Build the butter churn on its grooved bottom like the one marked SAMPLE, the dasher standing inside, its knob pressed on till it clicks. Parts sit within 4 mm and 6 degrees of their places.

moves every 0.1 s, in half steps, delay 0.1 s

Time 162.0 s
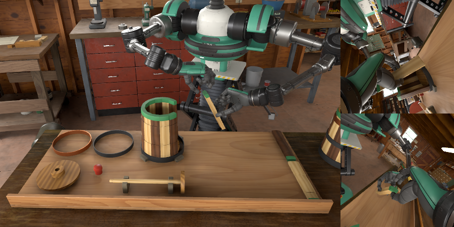C531 R530600464539591511588460523033t515523624i523571626m506571625r490540566l478539560e461573527 L545629466414545478525500403028t515476624i523433625m507434625r490457556l478458551e658574491

hold
hold
R504508498t500503500i500499500m500499500
R509516496500498500500t501510498i500495499m500496499r500500499l500500499 L500498500
R514526497t500503500i500498500m500499500r499500500l501500500
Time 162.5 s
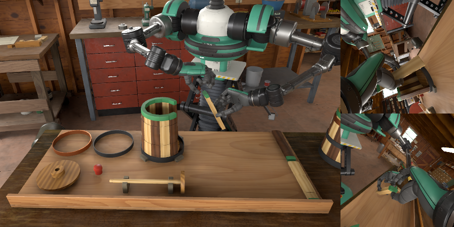C531 R531601463539591511588460524028t515527624i523569625m506569625r490540566l478539559e462574526 L545629467414545478524500403028t515476624i523433625m507434625r490457556l478458551e658574490

R513528498502498501500t501508498i500495499m500496499r500500499l501500499
R511526502t499497501i500500501m500500501r500500501l500500501
R508518502
R505510503t499495501i500502500
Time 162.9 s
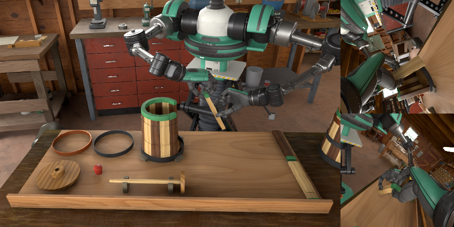C531 R533606463539592512588460524025t515528624i524567626m506568625r490540566l478539560e464576525 L545629466414545478524500403028t515476624i523433625m507434625r490457556l478458551e658574490

hold
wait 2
Rt501508500i498496500m498494500
Rt501508501m498495501
R500500500t501508501i499496501m498495501
